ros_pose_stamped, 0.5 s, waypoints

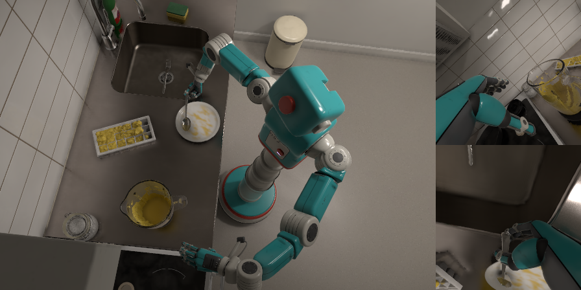R 135 -446 23, 96 4 -29, -29 10 -95, 16, tips 10 18 82, 16 44 83, 4 44 83, -6 27 43, -14 26 39. L 485 87 333, 10 -51 -86, -60 65 -46, 63, tips 10 8 81, 14 -69 82, 3 -70 83, -8 -70 80, -19 -69 68. Camera 484 107 1153, -26 -24 -94, -77 63 5
right_pose: {position: {x: 0.1354, y: -0.4463, z: 0.0233}, orientation: {x: -0.547, y: 0.589, z: -0.387, w: 0.452}}
right_gripper: {position: 0.0160}
right_thumb: {thumb_x: 0.0096, thumb_y: 0.0181, thumb_z: 0.0817}
right_index: {index_x: 0.0157, index_y: 0.0437, index_z: 0.0828}
right_middle: {middle_x: 0.0042, middle_y: 0.0443, middle_z: 0.0830}
right_ring: {ring_x: -0.0063, ring_y: 0.0268, ring_z: 0.0431}
right_little: {little_x: -0.0142, little_y: 0.0257, little_z: 0.0391}
left_pose: {position: {x: 0.4852, y: 0.0874, z: 0.3330}, orientation: {x: 0.322, y: -0.908, z: 0.265, w: 0.037}}
left_gripper: {position: 0.0634}
left_thumb: {thumb_x: 0.0099, thumb_y: 0.0076, thumb_z: 0.0813}
left_index: {index_x: 0.0139, index_y: -0.0695, index_z: 0.0821}
left_middle: {middle_x: 0.0026, middle_y: -0.0698, middle_z: 0.0827}
left_ring: {ring_x: -0.0083, ring_y: -0.0702, ring_z: 0.0802}
left_little: {little_x: -0.0186, little_y: -0.0687, little_z: 0.0676}

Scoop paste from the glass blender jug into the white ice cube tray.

right_pose: {position: {x: 0.1278, y: -0.4463, z: 0.0238}, orientation: {x: -0.499, y: 0.632, z: -0.435, w: 0.403}}
right_gripper: {position: 0.0161}
right_thumb: {thumb_x: 0.0095, thumb_y: 0.0179, thumb_z: 0.0817}
right_index: {index_x: 0.0157, index_y: 0.0433, index_z: 0.0825}
right_middle: {middle_x: 0.0042, middle_y: 0.0438, middle_z: 0.0828}
right_ring: {ring_x: -0.0063, ring_y: 0.0265, ring_z: 0.0436}
right_little: {little_x: -0.0138, little_y: 0.0259, little_z: 0.0387}
left_pose: {position: {x: 0.4852, y: 0.0875, z: 0.3330}, orientation: {x: 0.322, y: -0.908, z: 0.265, w: 0.037}}
